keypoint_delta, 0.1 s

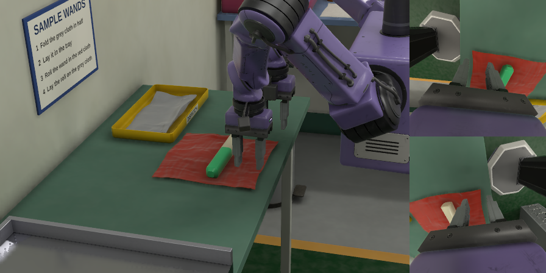R 146 691 1509, 0 100 1, 94 0 -34, 40. L 72 691 1305, 0 100 0, -94 -1 35, 39. Base. Camera 1559, -2 43 90, 100 4 0

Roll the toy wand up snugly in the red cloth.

R499501501500499500500499500 L499501501 B497500509
